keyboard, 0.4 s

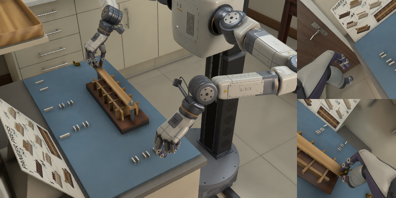R -255 813 1341, 0 100 -1, -83 0 -56, 13, tips 11 28 124, 26 49 125, 7 63 128, -10 43 56, -22 42 51. L 37 784 772, 0 100 0, 86 0 51, 28, tips 15 -25 124, 24 -68 125, 6 -69 125, -10 -40 66, -21 -39 60. Base. Camera 1758, -2 60 80, 100 3 0

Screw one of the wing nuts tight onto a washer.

R> d1 q2 z25 thumb 5 -4 0 index -3 27 -3 middle 0 7 -3 ring 0 -3 8 little 0 -2 4 L> x1
